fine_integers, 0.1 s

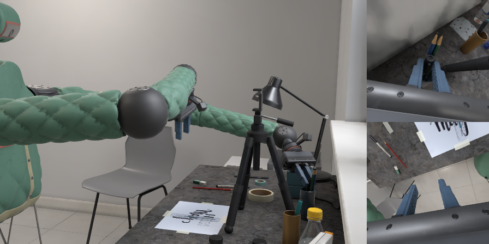R 540 416 274, -11 33 -94, -26 -92 -29, 42. L 969 448 124, 45 -67 -59, -80 -59 6, 18. Camera 983 -1078 554, -28 95 -15, 96 28 1
53997,41570,27369,-27923,3381,2150,4190,96933,44787,12427,22062,-10748,10779,1813

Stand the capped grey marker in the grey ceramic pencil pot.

54009,41576,27356,-27921,3378,2152,4190,96931,44811,12396,22066,-10751,10790,3313
